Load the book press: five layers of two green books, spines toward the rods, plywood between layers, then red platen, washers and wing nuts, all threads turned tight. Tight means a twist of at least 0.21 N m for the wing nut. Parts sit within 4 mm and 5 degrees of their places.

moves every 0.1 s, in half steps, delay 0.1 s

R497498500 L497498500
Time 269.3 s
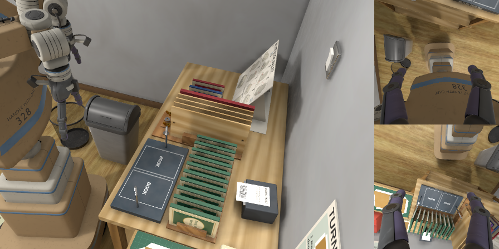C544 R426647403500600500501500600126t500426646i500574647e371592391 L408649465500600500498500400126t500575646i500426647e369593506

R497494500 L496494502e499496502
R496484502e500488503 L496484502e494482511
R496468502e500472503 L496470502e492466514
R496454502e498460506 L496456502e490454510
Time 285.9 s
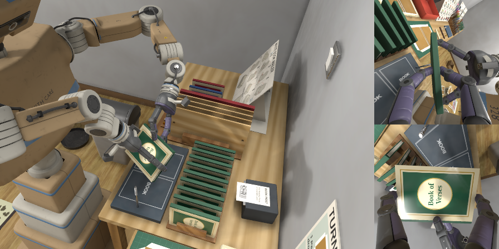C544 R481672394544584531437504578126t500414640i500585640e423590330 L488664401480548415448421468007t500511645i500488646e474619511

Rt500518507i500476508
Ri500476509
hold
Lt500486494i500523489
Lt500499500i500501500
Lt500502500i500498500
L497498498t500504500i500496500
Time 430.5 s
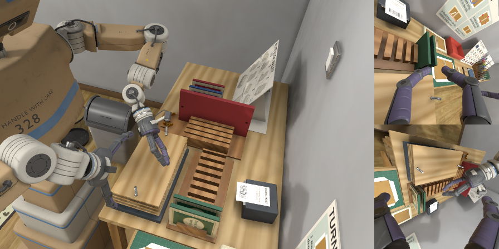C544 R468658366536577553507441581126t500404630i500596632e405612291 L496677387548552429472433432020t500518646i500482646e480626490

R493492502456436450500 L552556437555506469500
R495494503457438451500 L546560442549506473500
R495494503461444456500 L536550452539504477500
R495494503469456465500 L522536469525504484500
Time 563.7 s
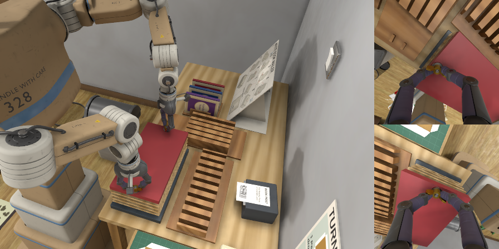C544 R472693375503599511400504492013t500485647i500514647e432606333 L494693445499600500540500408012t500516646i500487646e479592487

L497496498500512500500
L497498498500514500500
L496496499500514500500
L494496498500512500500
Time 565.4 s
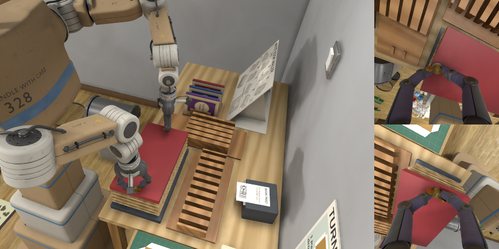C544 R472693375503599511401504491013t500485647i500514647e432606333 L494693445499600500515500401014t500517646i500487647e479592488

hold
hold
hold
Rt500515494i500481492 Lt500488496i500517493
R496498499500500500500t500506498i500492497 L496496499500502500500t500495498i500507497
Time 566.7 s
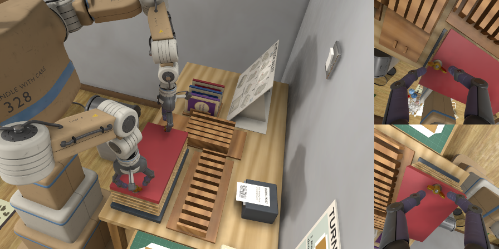C544 R472688375503599511401505484045t500469646i500530647e432603333 L493688445498600500527501404047t500534645i500470646e478589488

R479436504500500500500e492444494 L479438504
R471434508e490450490 L469434506
R463436509t500501500e487448490 L464434510
R461438510e485446490 L461436510
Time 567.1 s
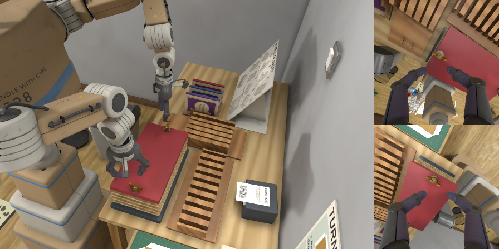C544 R468675376504599511401505484042t500471646i500529647e431592331 L489676446499600500527500404041t500529646i500471646e476582492

R467454507e488458496 L469452511
R478466505 L478466505
R489484501 L489484501
hold
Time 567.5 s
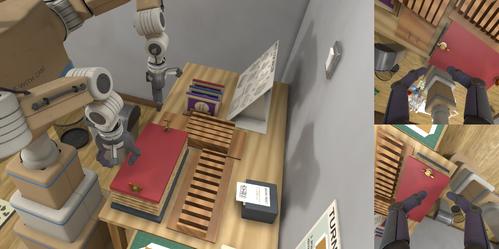C544 R463667378504599511401505484041t500471646i500529647e428583330 L484667448499600500527500404041t500529646i500471646e473576496

hold
hold
hold
R494496501
hold
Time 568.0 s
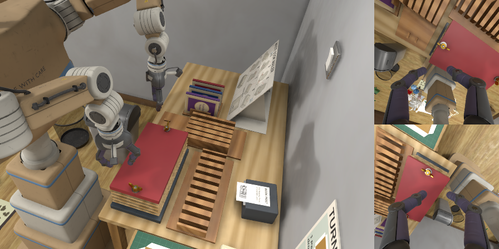C544 R463667378503599511401505484041t500471646i500529647e428583330 L484667448498600500527501404041t500529646i500471646e472575496

hold
hold
hold
hold
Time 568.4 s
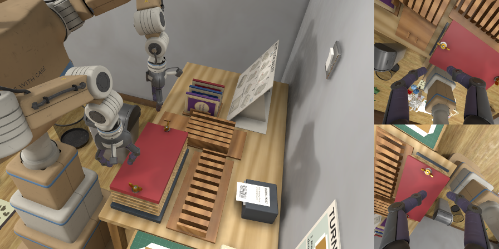C544 R462667378503599511401505484041t500471646i500529647e428583330 L484667448498600500527501404041t500529646i500471646e472575496

hold
hold
hold
hold
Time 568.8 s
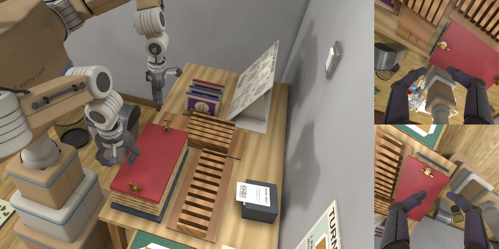C544 R462667378503599511401505484041t500471646i500529647e428583330 L484667448498600500527501404041t500529646i500471646e472575496

done
